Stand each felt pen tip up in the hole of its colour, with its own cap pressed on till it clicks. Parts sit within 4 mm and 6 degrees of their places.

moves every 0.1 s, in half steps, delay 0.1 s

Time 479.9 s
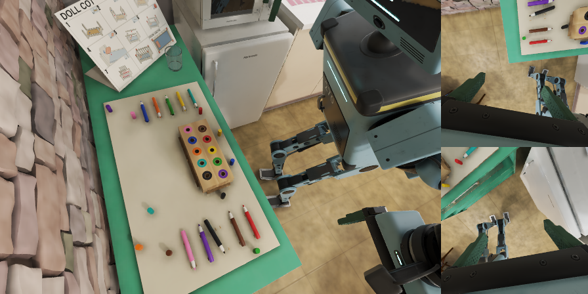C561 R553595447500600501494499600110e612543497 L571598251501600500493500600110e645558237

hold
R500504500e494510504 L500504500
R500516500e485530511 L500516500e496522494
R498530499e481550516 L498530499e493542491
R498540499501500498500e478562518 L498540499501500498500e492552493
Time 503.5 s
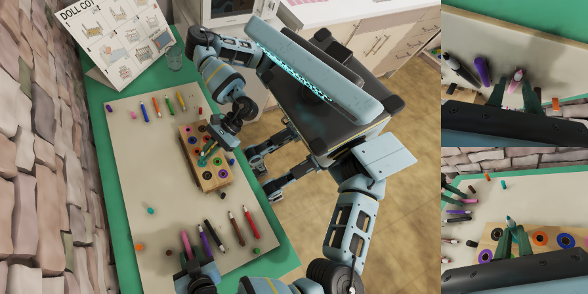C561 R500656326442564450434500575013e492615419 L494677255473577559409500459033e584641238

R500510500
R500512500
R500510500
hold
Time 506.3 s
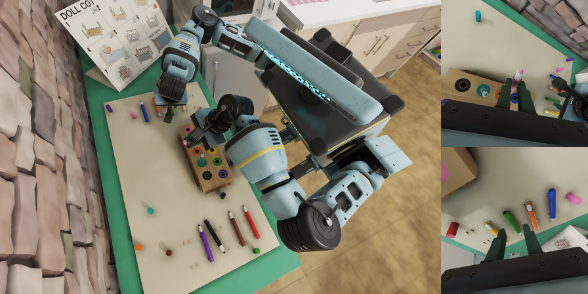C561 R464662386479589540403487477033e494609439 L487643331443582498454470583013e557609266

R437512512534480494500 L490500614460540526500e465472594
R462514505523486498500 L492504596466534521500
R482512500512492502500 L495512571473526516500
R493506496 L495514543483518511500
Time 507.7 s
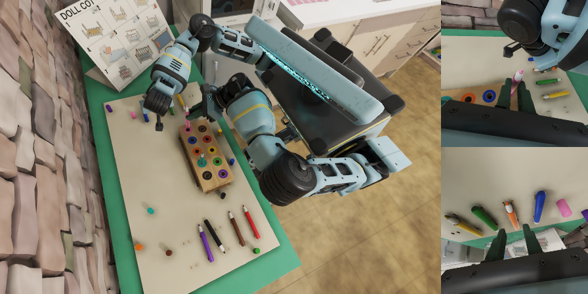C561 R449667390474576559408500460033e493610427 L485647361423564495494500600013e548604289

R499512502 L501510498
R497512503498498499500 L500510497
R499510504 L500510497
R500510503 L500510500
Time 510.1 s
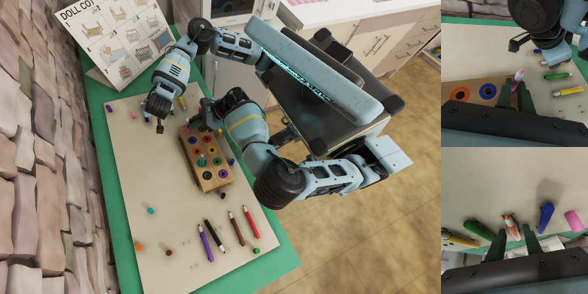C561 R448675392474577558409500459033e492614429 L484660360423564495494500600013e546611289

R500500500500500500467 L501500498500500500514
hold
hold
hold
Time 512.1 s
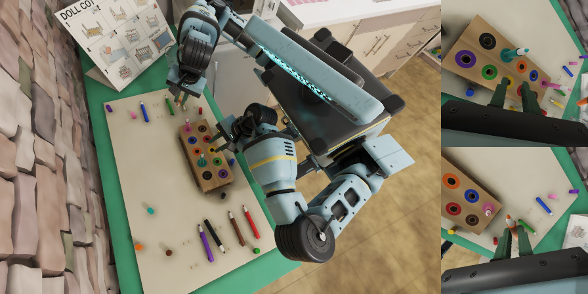C561 R480637370469595501408470524013e499598445 L510656334449586504435458564027e558617261

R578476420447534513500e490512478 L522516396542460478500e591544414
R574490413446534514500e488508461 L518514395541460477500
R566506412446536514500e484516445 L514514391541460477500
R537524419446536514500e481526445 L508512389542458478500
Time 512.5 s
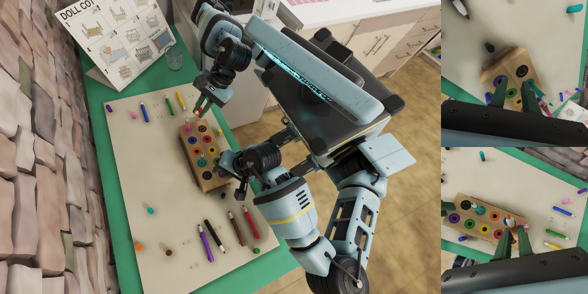C561 R495633354458587477420475554013e498599440 L514659313460590517415456530027e578627241

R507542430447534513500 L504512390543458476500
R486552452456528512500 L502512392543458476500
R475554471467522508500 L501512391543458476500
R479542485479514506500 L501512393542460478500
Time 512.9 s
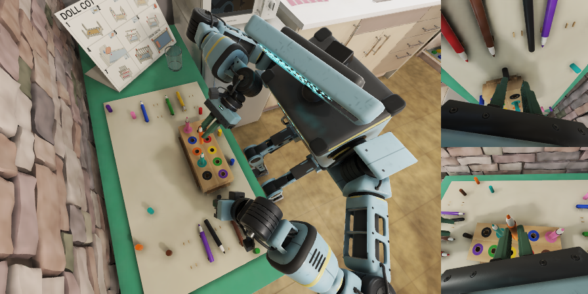C561 R498642339440568458439495579013e494606430 L516662286468587537406472483027e597635232

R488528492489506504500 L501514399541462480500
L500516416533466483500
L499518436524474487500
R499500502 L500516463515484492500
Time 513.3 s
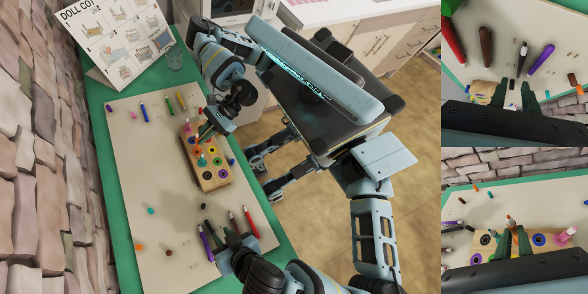C561 R495647337437564456443500582013e492612429 L516665266467579552412494453027e608639229

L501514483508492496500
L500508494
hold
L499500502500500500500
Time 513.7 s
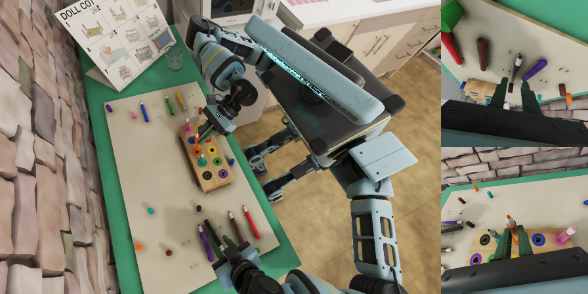C561 R495647337437564456443500582013e492612429 L516667262466577555415500448027e610640229

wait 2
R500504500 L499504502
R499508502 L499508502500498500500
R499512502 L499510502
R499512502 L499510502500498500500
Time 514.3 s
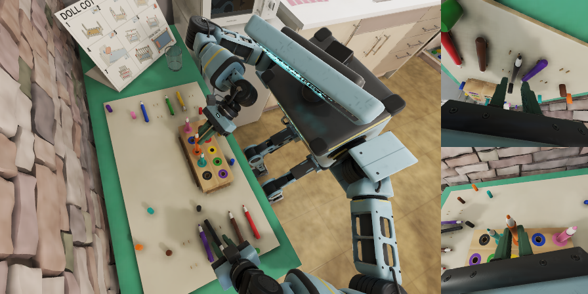C561 R495648337437564456443500582013e492612429 L516668262466577555415500447027e610641229

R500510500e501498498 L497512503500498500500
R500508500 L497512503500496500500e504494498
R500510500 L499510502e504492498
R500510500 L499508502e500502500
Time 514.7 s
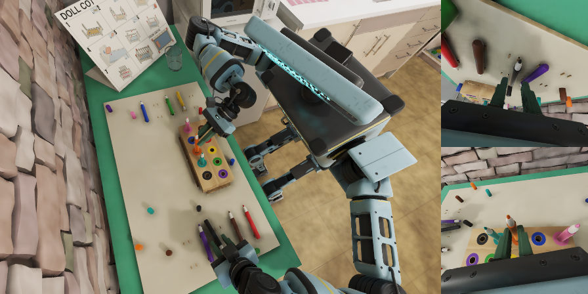C561 R495650337437564456443500582013e492613429 L515671263465577554416500446027e611641229

R500510500 L499512502
R500510500 L499510502
R500510500 L499510502
R500510500 L499510502
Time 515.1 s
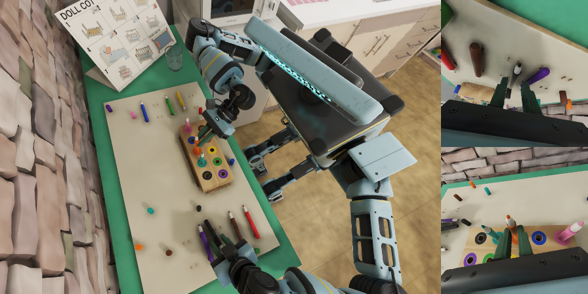C561 R495652337437564456443500582013e492614429 L515673263465577554416500445027e611642229

R500510500 L499510502
R500510500 L499512502
R500510500 L497512503
R500510500 L497510503
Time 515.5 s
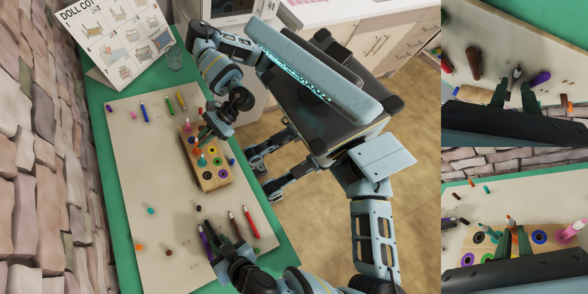C561 R495655337437564456443500582013e491615428 L515675263465577554416500445027e611643229

R500510500
R500512500
R500510500
R500510500
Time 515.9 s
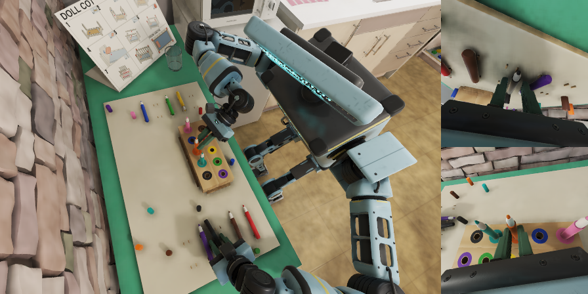C561 R495657337437564456443500582013e491617428 L514677264465577554416500445027e610643229

R500510500
R500510500
hold
hold
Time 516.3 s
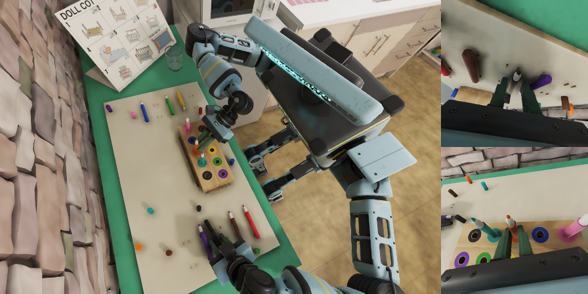C561 R495659337437564456443500582013e491618428 L514677264465577554416500445027e610643229

R500502500502500501520 L500500500500500500473
hold
hold
hold
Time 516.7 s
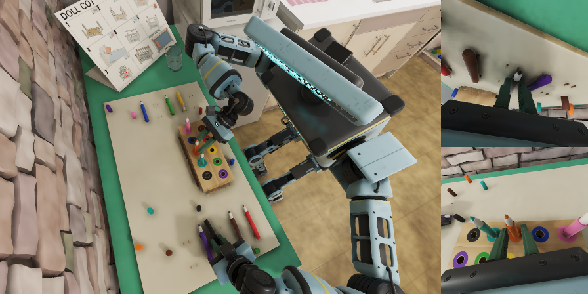C561 R495660337436564456443499582032e491618428 L514677264465576554416500445014e610643229

hold
hold
R502498501
R505492504 L501492498497502500500
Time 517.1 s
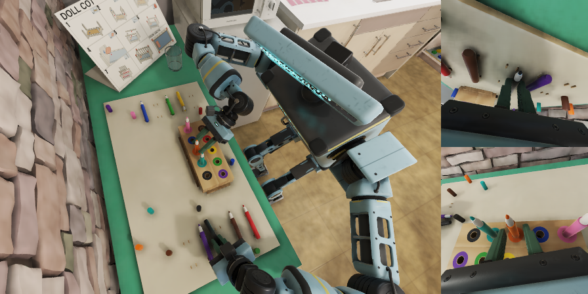C561 R495660337436564456443499582033e491618428 L514677264465577554416500445013e610643229

R510482506500502497500 L501480498492506501500
R518464513498504496500e506472505 L500462506482514506500e494490500
R527448520498506493500e508462509 L499450510472520508500e480472502
R535434533496514481500e510460516 L499446520463528510500
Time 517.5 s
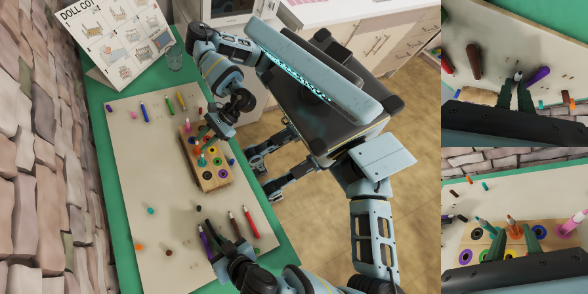C561 R497655339437565457444501583033e491615428 L514672264466579550414495450013e609642229

R535430540492524469500e512462520 L497446531457534511500
R513442550490534460500e509476542 L495452543453538512500
R485460561487540450500 L494454547450540516500
R450478568486542446500 L491452550447542516500
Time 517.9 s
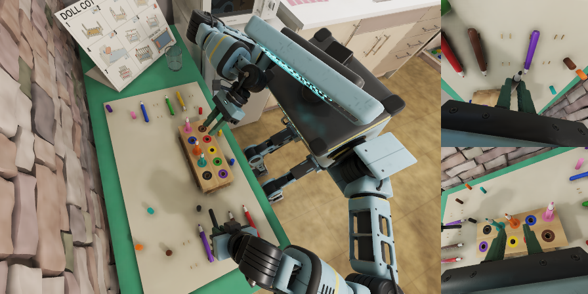C561 R503642347445575463460516591033e494608434 L514661270469590532406475478013e601634230

R425496567487542447500 L492452553447542516500
R412506567486542449500 L489454553447542516500
R410508566486540449500e516536571 L489458553447542516500
R409516562486540449500e513532556 L488466558447542516500
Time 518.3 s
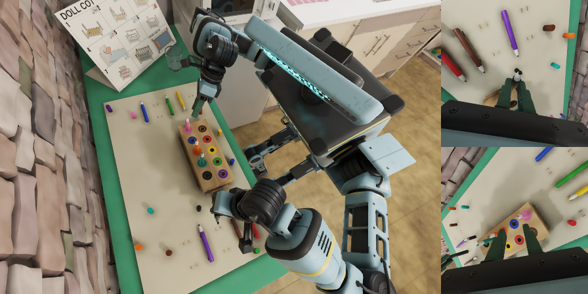C561 R489639362468589468501534594033e495616452 L512650282463593505410463521013e590625235

R408526556487542450500e510530537 L487476562447542516500
R409540549487542450500 L486488566447542516500
R410544544486542449500 L486490569449542517500e450460544
R407550542486542449500 L486496569450540516500
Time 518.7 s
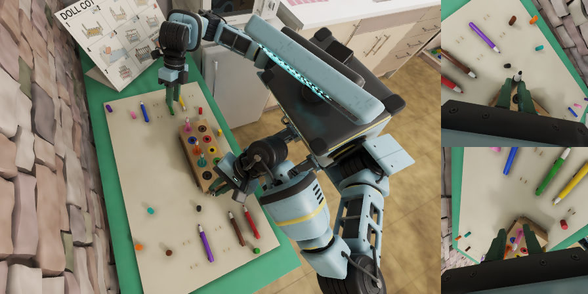C561 R469644375494593464543535583033e498623461 L509644295450585483428470562013e578617243

R405550541486542449500 L487498565452538514500
R411548537488540453500 L489506553461532512500
R420544532489536457500 L491510542468526510500
R431540526490530463500 L495512527478518508500
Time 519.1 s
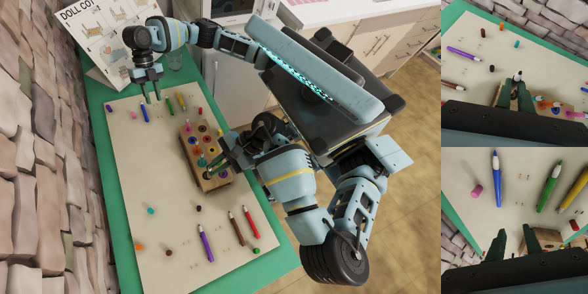C561 R451654383515587454574521564033e496630458 L506644308436572472449489585013e568611252

R439540522493526468500 L498512514486512504500
R457536516495520478500 L499510507
R478526508496510489500 L499506502
R492514504500504497500 L500502500500500500500
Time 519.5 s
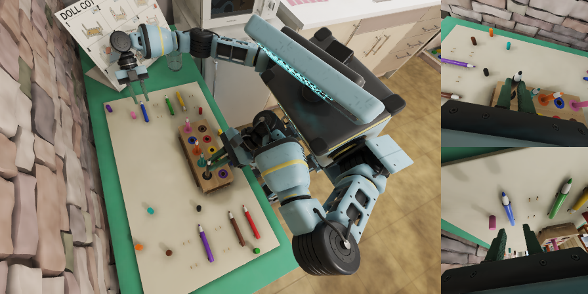C561 R435663389527577442590501543033e492633447 L505646313430564470461500592013e565611255

R497504500
hold
R500500497500500500500
R500500500
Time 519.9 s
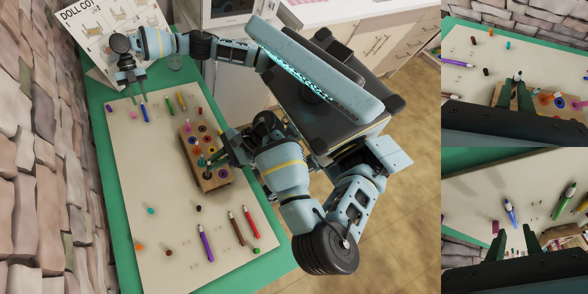C561 R434665389527577442591500542033e492634445 L505647313430564470461500592013e565611255

R500502500 L500502500
R501506498 L500506500
R501510498 L502510501
R501510498500502500500 L500510503
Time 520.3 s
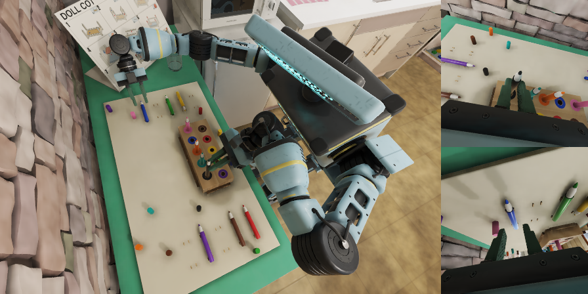C561 R434666389527576442591500542033e492634445 L505648313430564470461500592013e565611255

R500510497 L500510503
R500510497 L502510501
R501510498 L500510500
R503510497500502500500 L500510500
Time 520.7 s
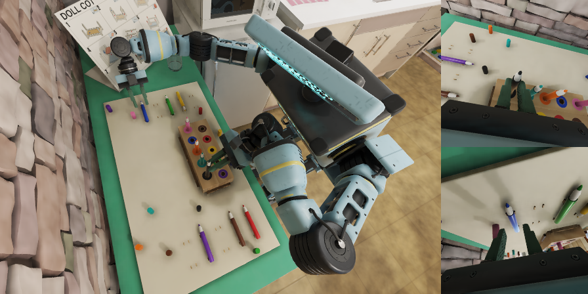C561 R434668389527576441591500541033e492636446 L505650314430564470461500592013e564612256

R501510498 L500510500e501498498
R501510498 L500510500
R501510498 L500510500
R500508497 L500510500
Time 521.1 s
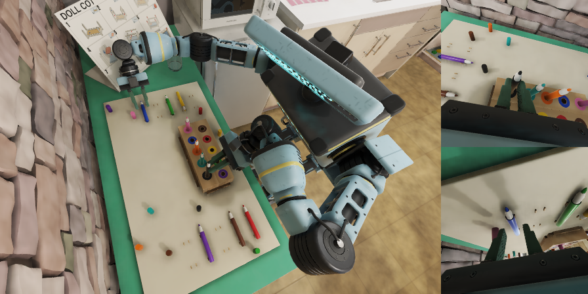C561 R435671388526576441592500540033e492637447 L505652314430564470461500592013e564613256

R501510498 L500510500
R501510498 L500510500
R501510498 L500512500
R501510496 L500510500
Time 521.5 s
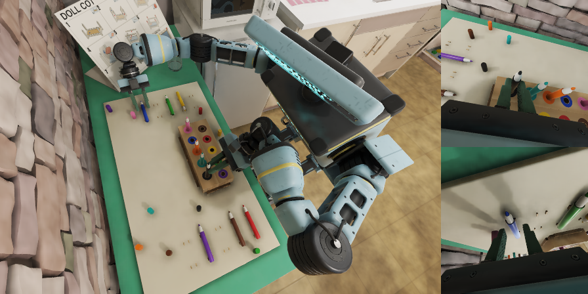C561 R435673388526576441592500540033e492638447 L505654314430564470461500592013e564614256

L500510500
R500502500 L500510500
L500510500
L500510500
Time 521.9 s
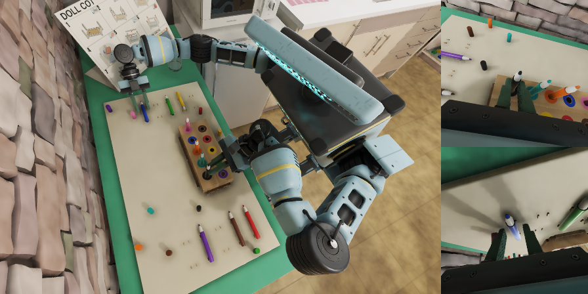C561 R435674387526576441592500540033e492639447 L505657314430564470461500592013e563616255

L500510500
L500510500
L500508500
hold
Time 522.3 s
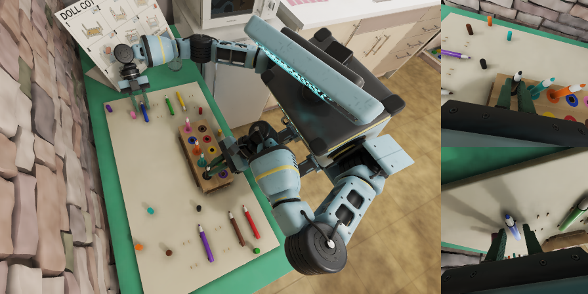C561 R435674388526576441592500540033e492639447 L505659314430564470461500592013e563617255

hold
R500500500500500500467 L500502500500500500520
hold
hold
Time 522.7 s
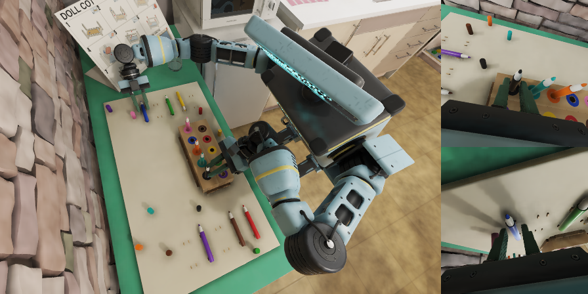C561 R435674388526576441592500540021e493639447 L505659314430564470461500592027e563617255

hold
hold
hold
R500498500 L502498501
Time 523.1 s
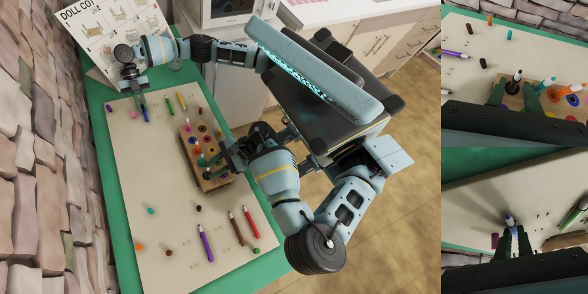C561 R435674388526576441592500540013e493639447 L505659314430564470461500592033e563617255

R500492500500498503500 L506492502498502496500
R501480498502496504500e499482502 L510484503498506490500
R504462498504492511500 L520472504493512484500
R510448495506486518500 L530466502489520475500e519462493
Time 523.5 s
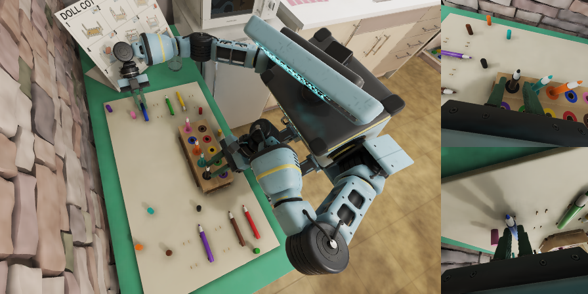C561 R435671387525578442591502542013e492637447 L507657314432567471464503593033e563616255

R523434485509478526500 L539468491487526466500e531460482
R535424477513472534500 L543476476485530459500
R548418468514466543500 L546490461482534453500
R557418464515464547500 L548500452479538451500
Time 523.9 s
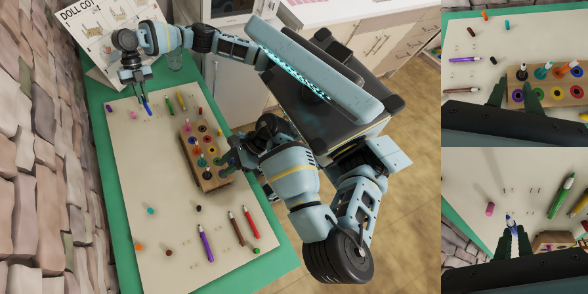C561 R441656384516587453579517558013e493630451 L516651311447581476487520597033e569609252

R561416462517462548500 L548504446479538451500
R562416458515462547500e504448498 L548504443480538449500
R562422455515462547500 L549504442480538449500
R564430455517462548500 L549502442479538451500
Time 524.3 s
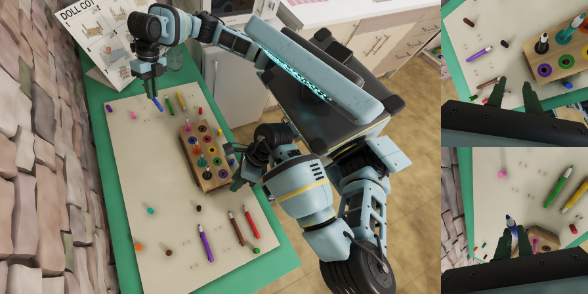C561 R455638375493594465550533580013e495620454 L526651299474593475525532591033e577608246

R568444453518462547500 L546502442479538451500e521480494
R572460448517462545500 L545504444479536451500e518472500
R579478444515462547500 L541512451479536451500e508474506
R583492439515462547500 L534526460480538449500e493478515
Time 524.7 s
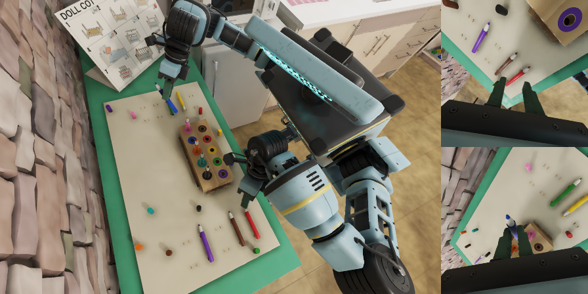C561 R470627364468591472512533594013e496611449 L537652287501593464561528574033e582605244

R577506442515462547500 L522538471480538449500e477480525
R568526450517462545500 L515548482482536453500e464490530
R551548462515464544500 L508552491484530460500e460494532
R532566472514466543500 L505548494486524470500e463496532
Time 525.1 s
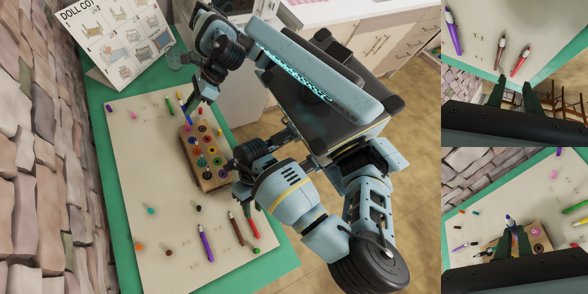C561 R485629353448580471479521595013e495606441 L541659281520584450584512553033e578601248

R516574484512472536500 L503534497493516481500e476502519
R506568492509478526500 L501520498498508490500e487500512
R503546497506486515500 L500510500498502496500e494496508
R501526498502494507500
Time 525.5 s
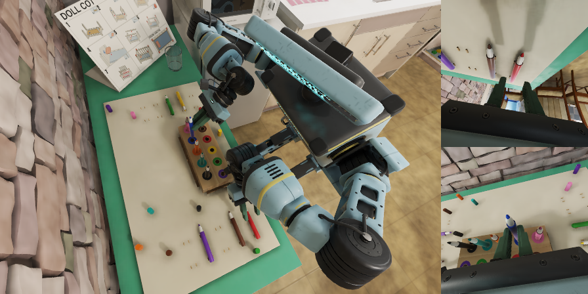C561 R490645349434566464454501589013e494610438 L542667280527577442591500542033e572601253

R500512500500498503500
hold
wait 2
R500502500 L501502498
R500506500 L501506498
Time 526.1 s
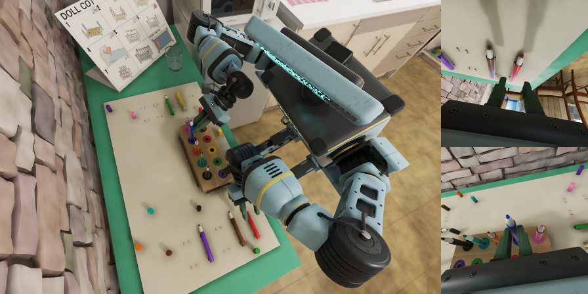C561 R490647349433564463452500588013e493612438 L542668280527577442591500542033e571601254

R500510500 L501510498
R500512500 L500512497
R500512500 L500510497
R500512500 L503510497500502500500
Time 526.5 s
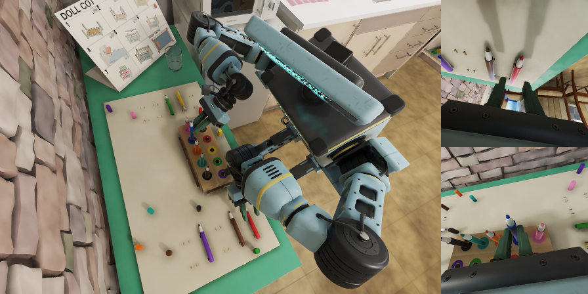C561 R490649349433564463452500588013e493613438 L542669280527577442591500542033e571602253

R500512500 L503510497
R500510500 L501510498
R500510500 L501508498
R500512500 L501510498
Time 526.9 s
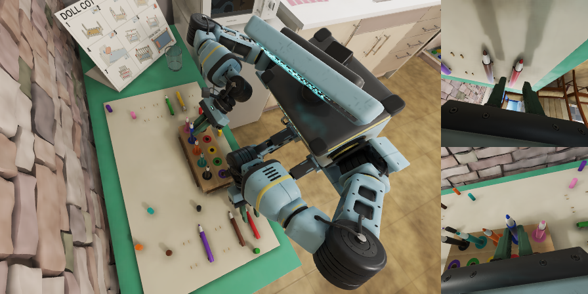C561 R490652349433564463452500588013e492615438 L543672279526577441591500541033e571603253

R500512500 L500510497
R500510500 L500510497
R500510500e501496498 L501510498
R500512500e500498500 L503510497
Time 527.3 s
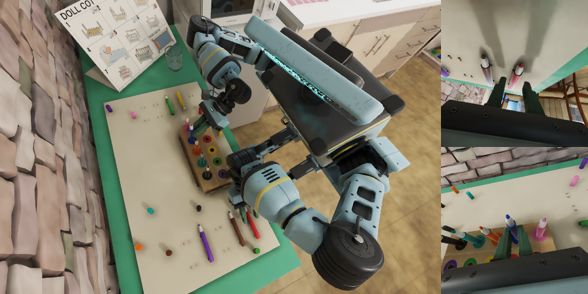C561 R490654349433564463452500588013e492616438 L543674279526577441591500541033e571604252

R502512501 L501508498
R502512501
R500510500
R500510500
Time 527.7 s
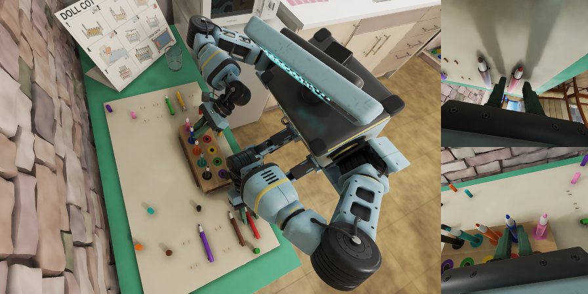C561 R490657349433564463452500588013e492617438 L543675279526577441591500541033e571605252

R500510500
R500512500
R500508500
hold
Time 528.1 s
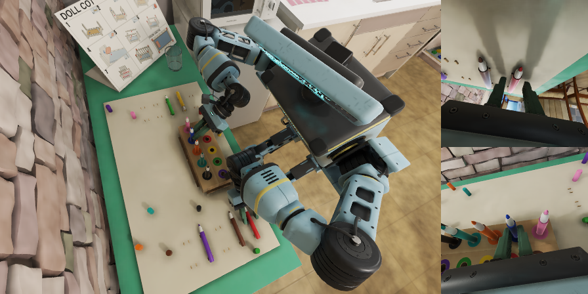C561 R490659349433564463452500588013e492618437 L543675279526577441591500541033e571605252

hold
R500500500500500500520 L500500500500500500467
hold
hold
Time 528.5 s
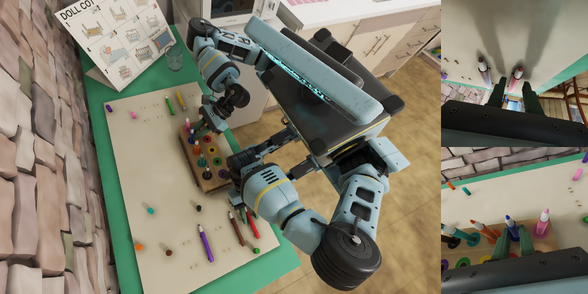C561 R490659349433564463452500588025e491619437 L543675279526577441591500541025e571605252

hold
hold
hold
hold
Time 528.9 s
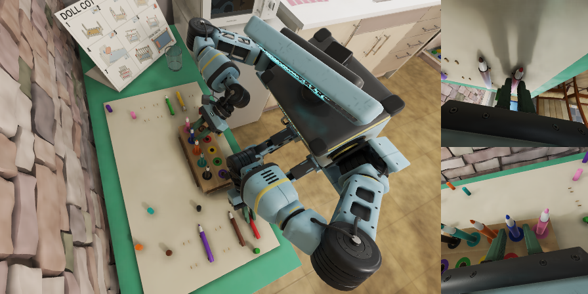C561 R490659349433564463452500588033e491619437 L543675279526577441591500541013e571605252

hold
L500498500502500501500
R504494501504498498500 L500490500502498504500
R510484506510494498500 L499480502502496507500
R517472514517488496500 L496468507507492511500
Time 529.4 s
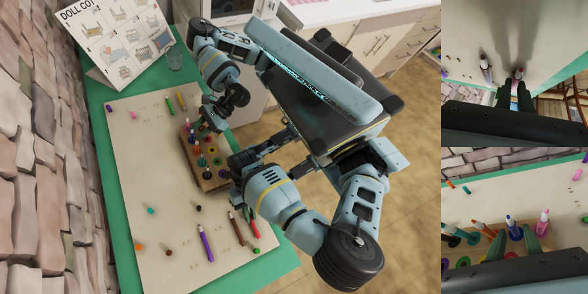C561 R490659349433565464452500588033e492618437 L543674279526577442591501541013e571605252

R525466523523482491500 L493456518511488517500
R529472537534476487500 L484448534515482526500e523468498
R526486550541472485500 L476448550520476532500e517466504
R520502564545468483500 L465452570523472541500e509474508
